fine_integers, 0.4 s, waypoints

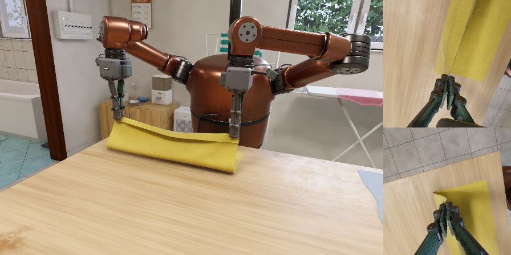R 625 -272 124, 1 0 -100, -100 0 -1, 2. L 629 128 125, 1 0 -100, -100 0 -1, 2. Camera 1318 233 366, -89 -31 -33, -34 94 4
62504,-27171,12420,-22159,22214,-140,218,62933,12787,12510,-22155,22191,-99,222

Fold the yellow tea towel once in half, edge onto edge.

55257,-27089,9395,-22200,22252,41,30,55754,12802,9400,-22226,22274,31,286
